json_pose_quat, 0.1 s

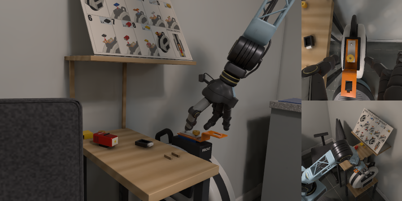R 644 -174 860, 47 1 -88, -23 -97 -13, 75, tips 0 -50 176, 30 125 157, 0 48 178, -30 122 159. Base. Camera 308 559 1059, 60 -79 -15, -79 -61 3
{"arm": {"position": [0.644, -0.174, 0.860], "rotation": [0.036, -0.962, 0.127, -0.241], "gripper": 0.075, "thumb": [0.000, -0.050, 0.176], "index": [0.030, 0.125, 0.157], "middle": [0.000, 0.048, 0.178], "ring": [-0.030, 0.122, 0.159]}, "base": [0.000, 0.000, 0.000]}

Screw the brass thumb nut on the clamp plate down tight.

{"arm": {"position": [0.644, -0.174, 0.862], "rotation": [0.039, -0.968, 0.125, -0.213], "gripper": 0.074, "thumb": [0.000, -0.050, 0.175], "index": [0.030, 0.124, 0.157], "middle": [0.000, 0.048, 0.179], "ring": [-0.030, 0.125, 0.156]}}
